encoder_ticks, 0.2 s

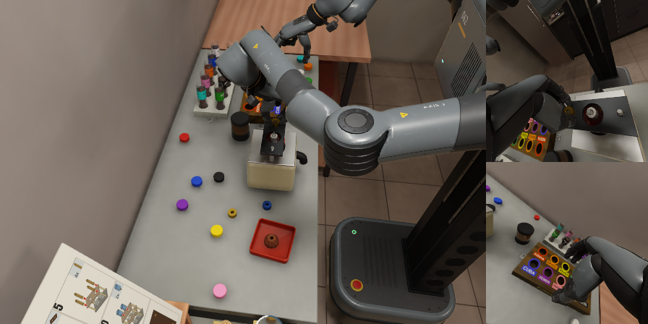R joints 41 99 -64 140 38 -51 78, 490 -260 996, 1 0 -100, 100 -1 1, 73, tips 17 2 123, 28 91 125, 6 91 125, -13 40 67. L joints 76 35 -70 81 119 -88 -89, 509 3 975, 0 2 -100, 85 53 1, 16, tips 18 -29 123, 25 -61 125, 6 -62 124, -14 -42 56. Torso joints 702. Base. Camera 472 717 1642, 12 -64 -76, -99 -16 -2
2519,3178,1321,3646,2478,1469,2939,73,17,2,123,28,91,125,6,91,125,-13,40,67,2908,2445,1256,2973,3398,1046,1034,16,18,-29,123,25,-61,125,6,-62,124,-14,-42,56,702,0,0,2048

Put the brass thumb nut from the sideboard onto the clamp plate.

2519,3179,1321,3646,2478,1470,2939,73,17,2,124,28,91,125,6,92,125,-13,40,67,2909,2442,1255,2972,3398,1046,1034,1,18,-41,120,25,-56,124,6,-58,123,-13,-42,57,702,0,0,2048
